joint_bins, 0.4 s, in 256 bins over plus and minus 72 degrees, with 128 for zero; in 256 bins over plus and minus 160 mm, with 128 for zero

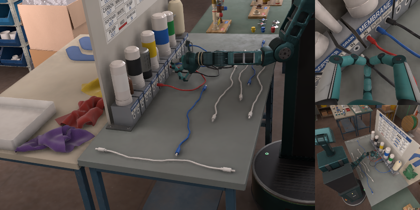R joints 66 18 79 112 30 39, 188 -582 43, -34 -71 -62, -32 71 -63, 11, tips 0 -13 137, 13 7 137, -13 7 137. Torso joints 661. Base. Camera 1779 -41 850, -80 -33 -50, -32 94 -12

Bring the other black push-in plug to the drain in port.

129 132 120 123 126 134 0 128 128 128 127 128 127 129 128 127 128 128 128 128
